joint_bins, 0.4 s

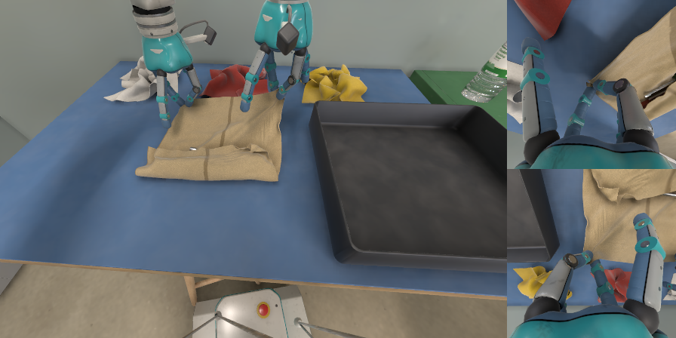R joints 70 32 -72 87 77 -85 36, 467 -104 92, -2 0 -100, 85 53 -1, 0, tips 0 -6 125, 75 0 122, 0 3 127, -75 0 122. L joints 75 19 -81 55 -97 74 -57, 540 85 43, 0 0 -100, -31 -95 0, 0, tips 0 13 122, 85 0 118, 0 0 124, -75 0 122. Torso joints 491. Base. Head -9 52. Camera 151 -11 278, 61 -9 -79, -15 -99 0

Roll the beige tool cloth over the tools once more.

129 132 130 143 129 123 139 0 128 128 128 128 128 128 128 128 128 128 128 128 132 144 130 157 129 135 151 0 128 128 128 128 128 128 128 128 128 128 128 128 128 128 128 128 128 128
